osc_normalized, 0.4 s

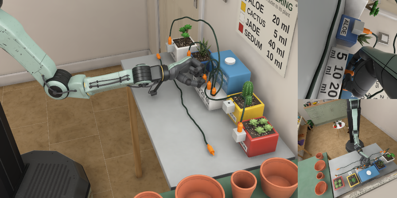R 874 46 70, 91 -28 -30, 36 90 24, 0, tips 19 43 128, 25 70 130, 8 54 75, -14 51 67. Camera 791 -1160 907, -10 79 -61, 99 9 -5

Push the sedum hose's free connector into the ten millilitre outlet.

[0.002, -0.005, 0.084, 0.000, 0.000, 0.000, 1.00, -0.044, -0.131, 0.071, -0.024, 0.125, 0.079, 0.000, 0.000, 0.000, 0.000, 0.000, 0.000]
